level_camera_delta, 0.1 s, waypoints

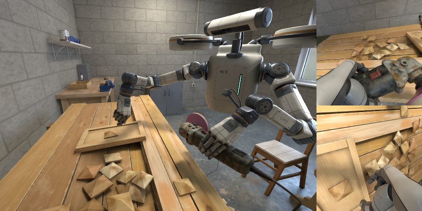R -216 311 721, -66 71 26, 40 62 -68, 28, tips 15 17 124, 15 76 125, 6 44 74, -10 41 66, -22 39 60. L 186 318 488, -26 90 36, 81 0 59, 59, tips 14 -7 125, 20 -82 125, 4 -82 125, -13 -81 121, -28 -96 107. Camera 1317, 0 31 95, 100 0 0

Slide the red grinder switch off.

R530469482489501485501t500500500i500500500m500500500r500500500l500500500 L501495500500501500485t502463493i501518498m501509498r500505499l500501501
